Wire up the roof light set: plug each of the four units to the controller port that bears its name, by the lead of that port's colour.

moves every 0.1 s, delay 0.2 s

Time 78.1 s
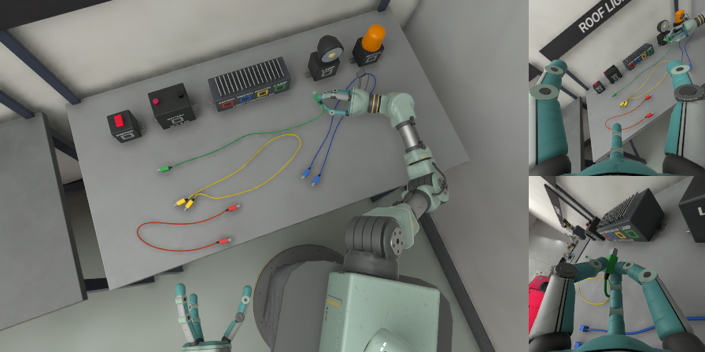C576 R559766383405522523525596511007t500477646i505502647m494502647e625750299 L475695234496520598600501504142t500582647i571459647m429459647e464725122

R532529525492516500500t500522489i472484476m529484476
R520522517494512500500t500524487i469483472m531483472
R511512509
Rt500519491i474486479m526486479
Rt500517492i477488482m524488482
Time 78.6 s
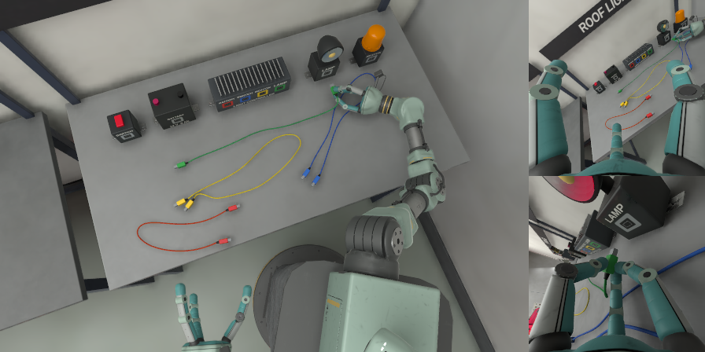C576 R572778393412524540524597495006t500477646i504502646m495502647e623752300 L475695234496520598600501504142t500582647i571459647m429459647e464725122

hold
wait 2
R497498508501499500500
R494499517501498501500
R491499524e479498530
R491499524500498501500e475500529
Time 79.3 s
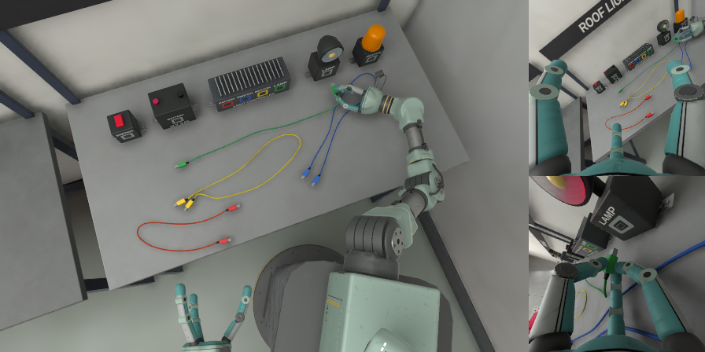C576 R571778395411524540524597495007t500477646i505502646m494502647e622751303 L475695234495520598600501504142t500582647i571459647m429459647e464725122

R493498519
R496498513
R498498508
R499498505
R498498504
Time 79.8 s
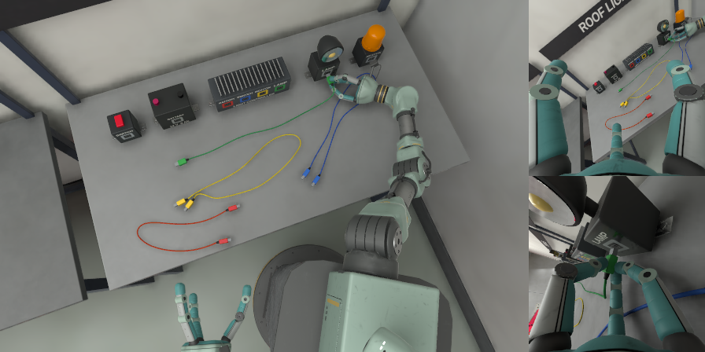C576 R568778404411523538523597495007t500477646i505502646m494502647e614751312 L475695234496520598600501504142t500582647i571459647m429459647e464725122

R498499504
R498498505
R498498505t500518492i476487481m525487481
Rt500521490i473485478m528485478
Rt500523488i471484474m530484474
